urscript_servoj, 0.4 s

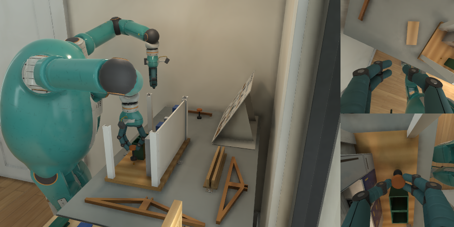R joints 89 66 -93 139 -102 71 117, 280 -170 80, 1 0 -100, -92 40 -1, 20, tips 0 -19 145, 12 19 146, -12 18 146. L joints 99 80 -84 119 -76 81 -32, 386 247 208, 1 0 -100, -2 -100 0, 22, tips 0 20 146, 12 -19 146, -12 -19 146. Torso joints 487. Base. Camera 317 -1167 584, 10 93 -35, 99 -11 -1
servoj([1.5517, 1.1483, -1.6272, 2.4332, -1.7750, 1.2359, 2.0471]) # right
rq_move(215) # right
set_thumb([0.000, -0.019, 0.145]) # right
set_index([0.012, 0.019, 0.146]) # right
set_middle([-0.012, 0.018, 0.146]) # right
servoj([1.7328, 1.3908, -1.4717, 2.0821, -1.3301, 1.4220, -0.5568]) # left
rq_move(211) # left
set_thumb([0.000, 0.020, 0.146]) # left
set_index([0.012, -0.019, 0.146]) # left
set_middle([-0.012, -0.019, 0.146]) # left
set_torso([0.487])
set_base([0.000, 0.000, 0.0000])

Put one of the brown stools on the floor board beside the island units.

servoj([1.5432, 1.1530, -1.6259, 2.4235, -1.7694, 1.2250, 2.0385]) # right
rq_move(244) # right
set_thumb([0.000, -0.004, 0.139]) # right
set_index([0.012, 0.006, 0.141]) # right
set_middle([-0.012, 0.007, 0.142]) # right
